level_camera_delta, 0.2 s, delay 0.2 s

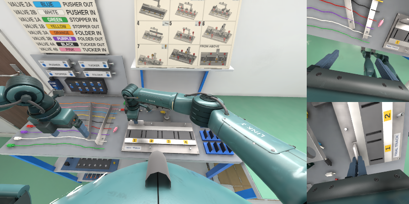R -98 506 366, 0 100 0, -4 0 -100, 4. L -317 376 213, 0 100 0, 100 0 -3, 110. Base. Head 2 44. Camera 563, 0 70 72, 100 0 0

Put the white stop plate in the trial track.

R500501500500500500511 L500500500500500500500
